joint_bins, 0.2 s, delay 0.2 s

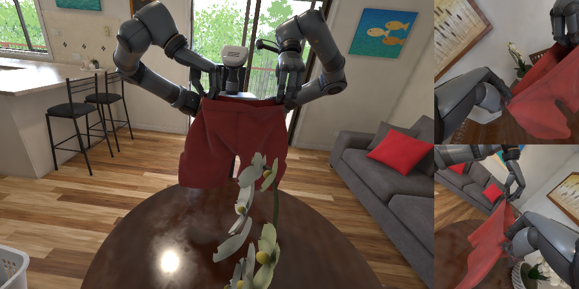R joints 128 87 -103 85 -26 76 131, 493 -163 1193, 5 16 -99, 28 94 17, 0, tips 16 43 122, 24 53 126, 6 53 124, -13 48 121. L joints 121 69 -67 93 -86 87 -135, 497 51 1209, 16 -3 -99, -97 17 -16, 0, tips 15 -48 120, 24 -56 125, 6 -56 125, -13 -48 121. Torso joints 493. Camera 1040 -213 1327, -88 15 -45, 12 99 9

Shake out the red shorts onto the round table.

135 166 133 173 122 129 145 0 128 128 128 128 128 128 128 128 128 128 128 128 130 141 139 157 153 135 141 0 128 128 128 128 128 128 128 128 128 128 128 128 129
